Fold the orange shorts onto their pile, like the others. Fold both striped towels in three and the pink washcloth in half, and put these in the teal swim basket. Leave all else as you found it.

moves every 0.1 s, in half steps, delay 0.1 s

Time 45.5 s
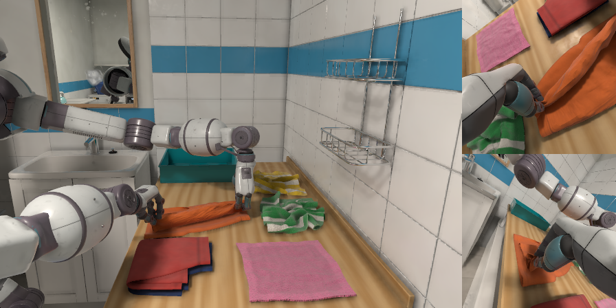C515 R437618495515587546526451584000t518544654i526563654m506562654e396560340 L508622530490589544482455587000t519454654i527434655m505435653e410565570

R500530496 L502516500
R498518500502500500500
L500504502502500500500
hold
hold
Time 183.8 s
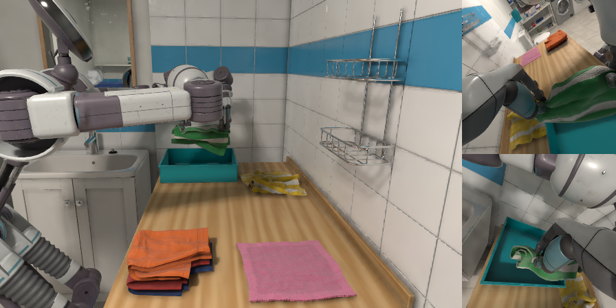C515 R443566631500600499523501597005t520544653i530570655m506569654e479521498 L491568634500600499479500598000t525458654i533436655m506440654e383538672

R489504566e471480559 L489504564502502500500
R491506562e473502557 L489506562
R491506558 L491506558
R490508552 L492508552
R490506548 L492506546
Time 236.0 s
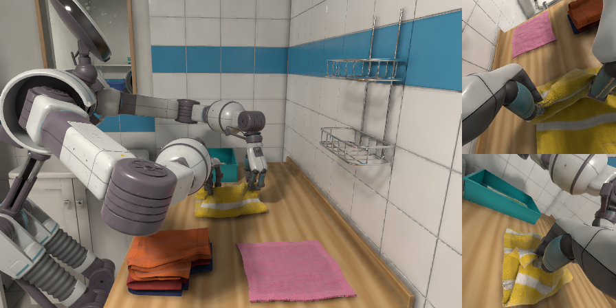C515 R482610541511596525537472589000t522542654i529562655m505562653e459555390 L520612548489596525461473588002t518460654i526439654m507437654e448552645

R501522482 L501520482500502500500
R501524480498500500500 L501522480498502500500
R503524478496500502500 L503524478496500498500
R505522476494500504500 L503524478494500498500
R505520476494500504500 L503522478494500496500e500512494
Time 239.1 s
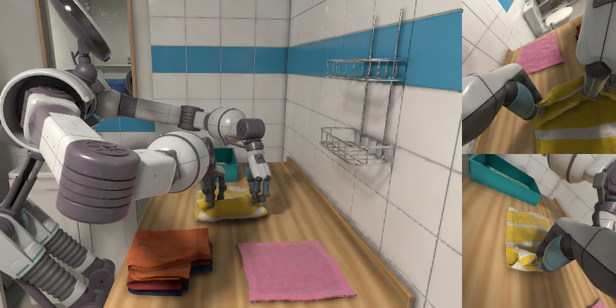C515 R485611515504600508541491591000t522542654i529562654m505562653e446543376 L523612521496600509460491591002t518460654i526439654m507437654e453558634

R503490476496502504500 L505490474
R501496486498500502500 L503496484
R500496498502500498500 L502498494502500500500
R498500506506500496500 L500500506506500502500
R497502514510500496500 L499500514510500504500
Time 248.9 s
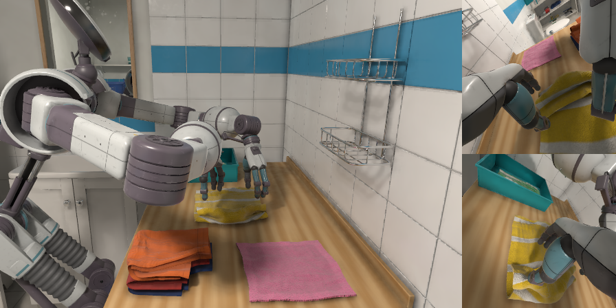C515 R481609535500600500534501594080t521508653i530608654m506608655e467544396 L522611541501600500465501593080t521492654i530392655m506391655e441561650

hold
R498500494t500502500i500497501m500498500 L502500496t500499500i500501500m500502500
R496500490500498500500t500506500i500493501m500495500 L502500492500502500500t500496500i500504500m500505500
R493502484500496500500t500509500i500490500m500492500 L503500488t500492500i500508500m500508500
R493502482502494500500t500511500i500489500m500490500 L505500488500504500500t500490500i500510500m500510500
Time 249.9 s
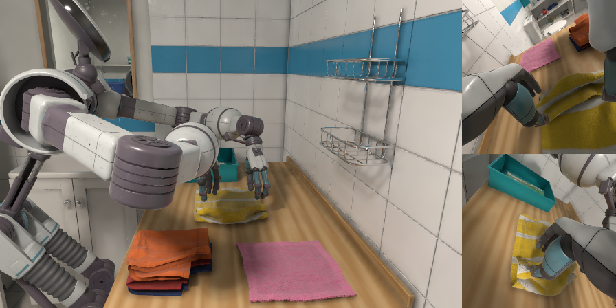C515 R479610529500600500528500596045t522526653i530592655m506591655e462544390 L523611537500600500468500595057t522481654i529403655m506404655e444561646

R491506480500490500500t500504499i500496499m500496499 L505504486500506500500t500499500i500501500m500501500
R491508482500490500500t500501500i500499500m500499500 L505504486500506500500t500501500
R493508486500490500500t500502500i500498500m500499500e492486492 L504506490500504500500t500503500
R494506494500490500500i500501500e506458500 L502506492500504502500
R496504498500492500500e516430509 L500506496500504500500
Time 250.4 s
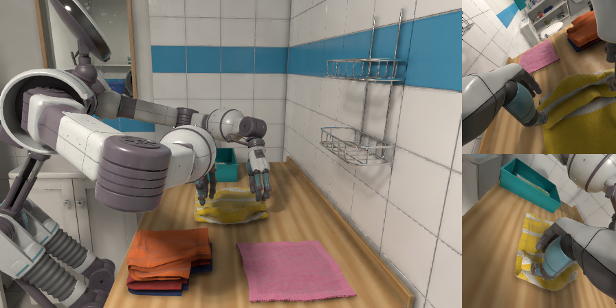C515 R477612524500600501520499598040t522527653i530588655m506588655e458542386 L525612533500600500472500596053t521479653i529406655m506405655e446562643

R498504496500494500500e517414515 L500504496500504500500
R498506492500496500500e515408517 L500504496
R498508492500494500500e519402525 L502506494500502500500
R500512492e517418527 L500512496500502500500e502502496
R502514494e511458521 L500516498500502500500
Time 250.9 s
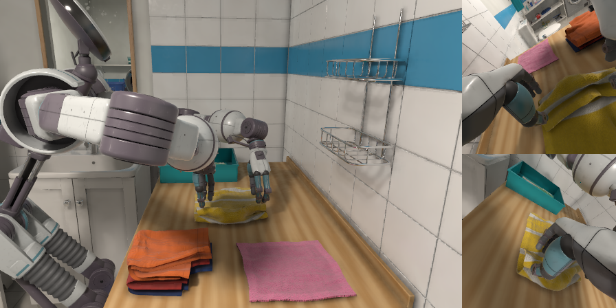C515 R476613523501600501514499599040t522528653i530588654m506588655e462522390 L525614532500600500475500597053t521479653i529405655m506405655e447563641

R500516496 L502516500
R496524496 L500526498
R500522498 L502522498
R502520500 L500520498
R500518500 L500522500
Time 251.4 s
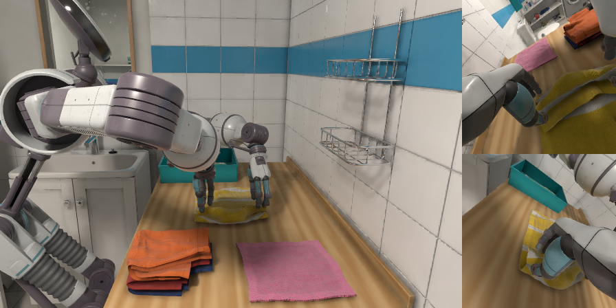C515 R476618522500600501513499599040t522528653i530588654m506588655e464518392 L525618532500600500476500597053t521479653i529405655m506405655e447565640

R500516500 L500518500
R500512500 L500514500
R500506500 L500506500
hold
hold
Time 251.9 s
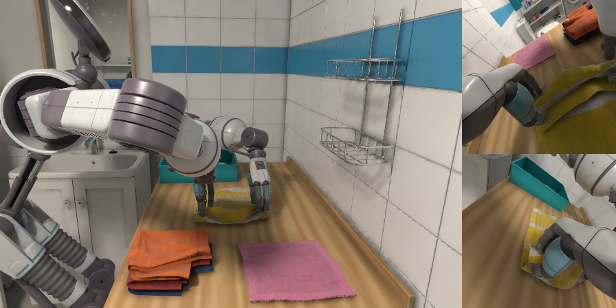C515 R476621522500600501513499599040t522528653i530588654m506588655e464520392 L525622531500600500476500597053t521479653i529405655m506405655e446567640

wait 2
R500504500 L500504500
R500510500 L500510502
R500516500 L500518502
R500518500 L500520504
R500518500 L500520502
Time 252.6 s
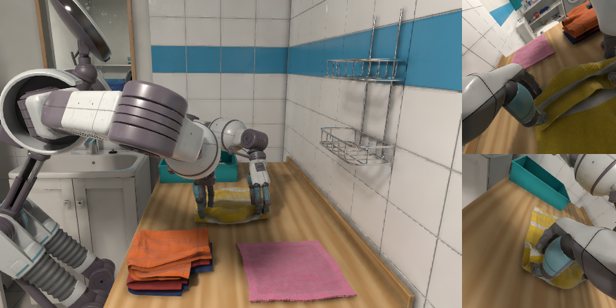C515 R476624522500600501513499599040t522528653i530588654m506588655e465521393 L525625532500600500476500597053t521479653i529405655m506405655e446568640

R500516500 L500518502
R500514500 L500516502
R500512500 L500514502
L500508502m500499500
R500506498m500501500 L500504500i501500500
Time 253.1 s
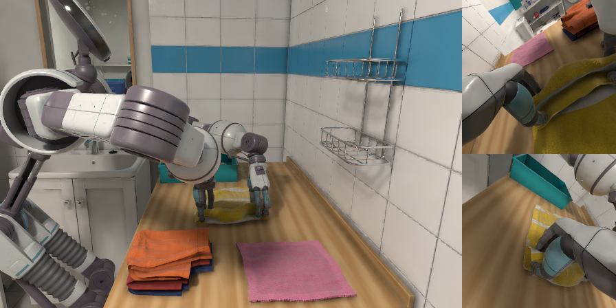C515 R476627522500600501513499599040t521528653i530588654m506588654e465523393 L525628532500600499476501597052t521478653i529405655m506406654e445570640

R502504498
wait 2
Ri500500501
L500504502t500501500i500500499m499498500
hold
Lm499498501
Rm500501501 L500504500m500499501
hold
Li500501501
hold
Ri501501499
Rm500502500
Rt500499500
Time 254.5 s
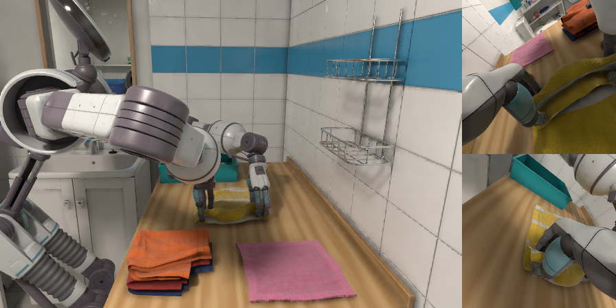C515 R476627522500600501513499599040t521528653i530588655m506588655e465524393 L525628532500600499476501597053t521479653i530405655m506405654e445570640

R500504500500500500500
R500504498502500500500i500501501
L500502500i501500500
Rm500501501 Lt500501501
Ri499500500 L500504500
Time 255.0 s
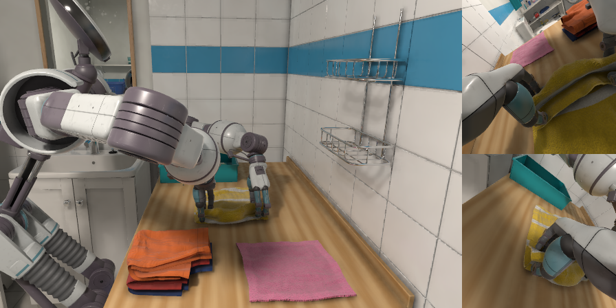C515 R476627522501600502513498599041t521528653i530589655m506589654e465524392 L525627532500600499476501597053t521479653i530406655m506405654e445570640

hold
Lt500501500
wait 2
R502504500t500496501i500504500m500504500 L500504502t500504500i500497500m500497501
R502504504t500491501i500509500m500509500 L500504504t500508499i499493499m500493500
R502504506t500486500i500514500m500514500 L498504506t500513499i499488499m500488500
R502504506t500483500i500516500m500517500 L498504506t500516499i500485500m500484500
R502502506t500481499i500517499m500518499 L498504506t500517499i500483500m500482500
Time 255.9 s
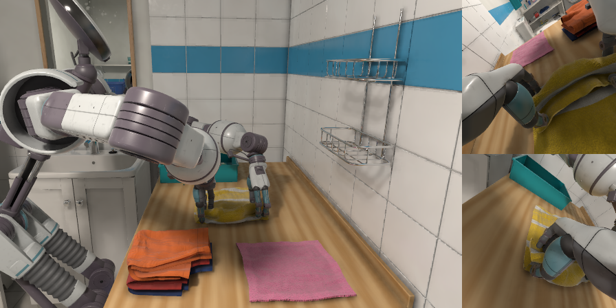C515 R476627523501600502513498599055t521521654i530596655m506596654e465524393 L525628533500600500476500597066t521485653i530399654m506400654e445570640

R502502506t500490500i500517499m500518499 L500502504t500518499i500483499m500481499
R500504506t500494500i500516498m500517499 L500502504t501517498i500483498m500481498
R502504506t500495500i500515498m500516499 L500504504t501516498i500484498m500482498
R502502506t500492500i501514498m500515499 L498504506t500509499i500487497m500484498
R502502506t500490500i501512499m500514499 L498502506t500498501i500493498m500490499
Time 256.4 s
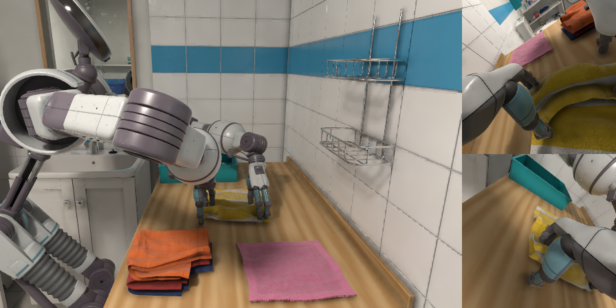C515 R476627524500600502513498599100t521502653i530623653m506622653e466525394 L524628534500600500476500597119t522512651i530372653m506372653e444570641

R500502506t500491500i501509499m500511499 L500500506500500500500t500493502i500498500m500496500
R502502506i500503500m500506500 L500502506i500502502m500501501
R502502506502500500500i500498501m500501500 L500504506t500497501i500505502m499504501
R502502508i499492503m500497501 L500504506i501507503m499506502
R500504506i499491503m500495501 L500502506500500500500t500497501m500503502
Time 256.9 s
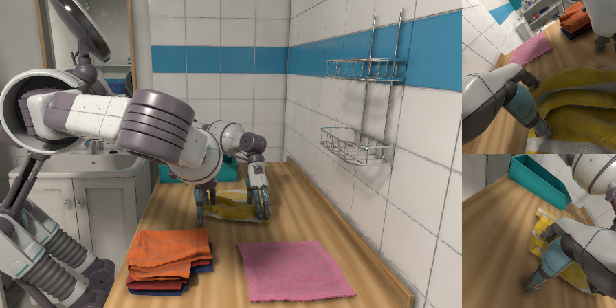C515 R476627525500600503513497599119t521491653i530635651m506637652e467525395 L524628536500600499476501597119t522509653i530367652m506365653e443571642

R500504506i500491503m500494501 L498502506t500493501i500507502m500504501
R500504506i500493502m500494501 L498504508t500490502i500508502m500505501
R502504506i500494501m500494501 L500506508t500487502i499510503m500507501
R502504506m500494501 L500506508t500491501
R500506504m500495501 L500506506t500496500i500505501
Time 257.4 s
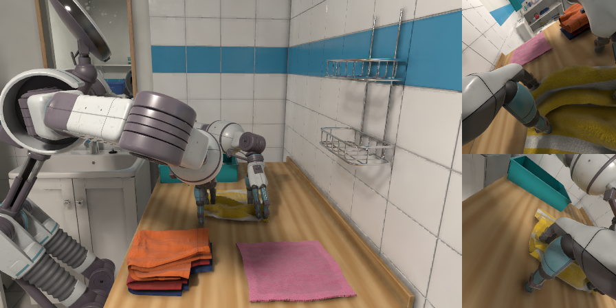C515 R477627527501600504513496599116t521491653i530625655m506629654e468526396 L524628537501600498476502597105t522499655i530377655m506371654e442571644

R500506504 L498506506i500503500
R500504506m500497501 L498506506t500502499i500500499m500501500
R502504506m501497501 L498506506t500503500
R502504506i501500500 Lt500504499i500496498
R502504506i501501500 Lt500504499
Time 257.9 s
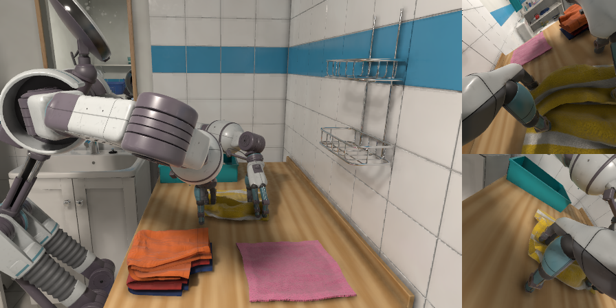C515 R477627529501600504513496599112t521491653i530622655m505624655e469526397 L523628538501600498476502597098t522497654i529383657m506373655e441571645

R500504508i500502500 L500506502t500504499i501495498
R500504508i500503500m500501500
R502504508
Rm500502500 Lt500502500m500499500
Ri500501499 Li500495498
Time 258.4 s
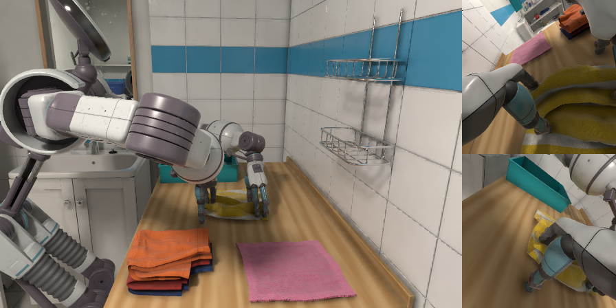C515 R477627530501600504513496599112t521491653i530624655m506623655e470527398 L523628539501600498476502597104t521502654i530382657m506373655e441571645

Rm500502499
Ri500502499m500503499
hold
hold
hold
R500496500t500503500i500495501m500496501 L500498500t500498500i500497498m500501500
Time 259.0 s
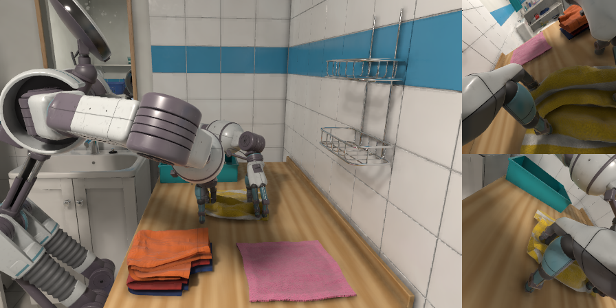C515 R477627530501600504513496599115t521491653i530626654m506625654e470527399 L523628539501600498476502597106t521503654i529381657m506372654e441571645

R500490500t500506500i500492501m500492501 L500492500t500490501i500502499m500504500
R500484502496500500500t500509500i500489501m500489501 L500486500t500481502i500509501m500507501
R500480502t500510500i500489500m500489500 L500482500t501475501i500512500m500509501
R500476502t500510500i500490500m500489500 L500476500t500507499i501485497m500501500
R498484500498500502500t500510500i500491500m500489500 Lt500512498i501484496m500501499
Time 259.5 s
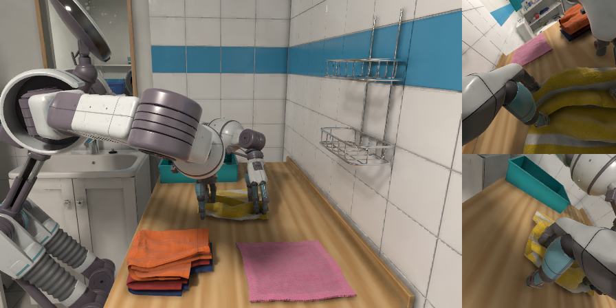C515 R477624531501600502513498599090t521502654i530613655m506613655e470525399 L523625539500600499476501597075t522482655i529394658m506380655e441570645

Rt500511500i500490500m500489500 Lt499509498i500491497m500503499
Rt500510500i500490500m500489500 Lt500496499i500505499m500508500
Rt500509500i500491500m500495500 L500500500t500491500i500503498m500510500
R500500500t500502500i500496500m500496500 L500500500t500490500m500511500
Rt500502500i500497500 Lt500490500i500503499m500511500
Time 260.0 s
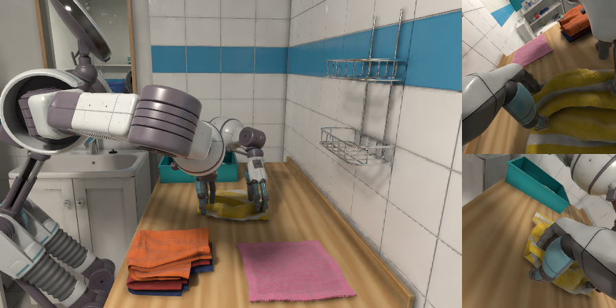C515 R477623531500600501513499599060t521517654i530598655m506598655e470523399 L523623539500600499476501597082t522489654i530385655m506388654e442569645

Rt500499500m500499500 Li500506500m499511500
Rt500506499i500494499m500497499 Lt500499500i500509500m499506500
Rt500501500i500500499m500500499 Lt500499500i500510500m500505500
Rt500502500 Li500510500m500504500
Ri500503500m500501500 Lt500502500i500505500m500501500
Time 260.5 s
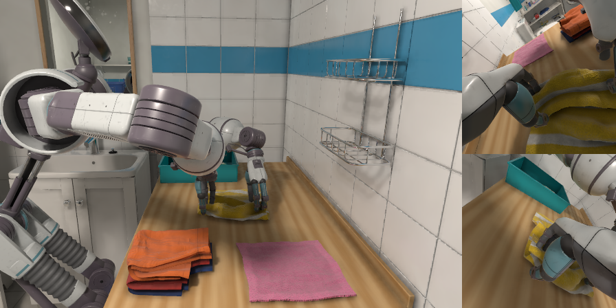C515 R477622531500600501513499599055t521520653i530594654m506596654e470523399 L523623539500600499476501597063t522481653i530396655m506401655e442569645

Lt500491499i500505500m500504500
Lt499500500i500501500m500501500
L500502500t499500500i500504500
R500496500 L502506498t500503500
R500492500 L502510498500502500500
